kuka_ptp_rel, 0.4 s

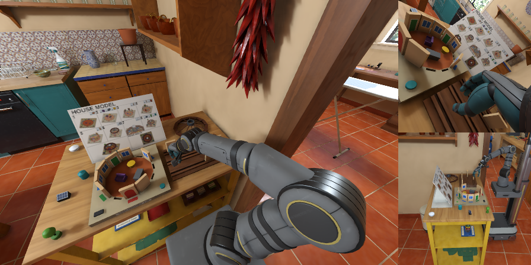R joints -44 -25 -35 133 -14 31 -2, 399 53 133, 1 0 -100, 95 32 1, 28, tips 12 19 105, 18 60 105, 4 60 105. Torso joints 473. Base. Camera 15 122 614, 68 -33 -65, -43 -90 0

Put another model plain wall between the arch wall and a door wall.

PTP_REL {A1 2.20, A2 -2.19, A3 -13.11, A4 -1.42, A5 -1.44, A6 -0.43, A7 -7.54}
